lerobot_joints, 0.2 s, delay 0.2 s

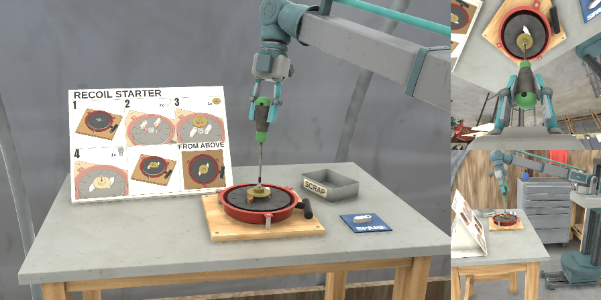R joints -26 102 263 260 16 -109 -111, 860 466 1109, -23 19 -96, -62 -78 0, 32. Torso joints 624. Camera -147 705 1341, 95 -14 -29, -15 -99 1
{"j1.pos": -26.2, "j2.pos": 102.5, "j3.pos": 263.4, "j4.pos": 260.0, "j5.pos": 16.4, "j6.pos": -109.0, "j7.pos": -111.0, "grip.pos": 33, "t1.pos": 623.9}

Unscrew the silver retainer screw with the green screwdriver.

{"j1.pos": -26.8, "j2.pos": 103.5, "j3.pos": 227.7, "j4.pos": 224.5, "j5.pos": 13.3, "j6.pos": -91.8, "j7.pos": -46.6, "grip.pos": 24, "t1.pos": 624.0}
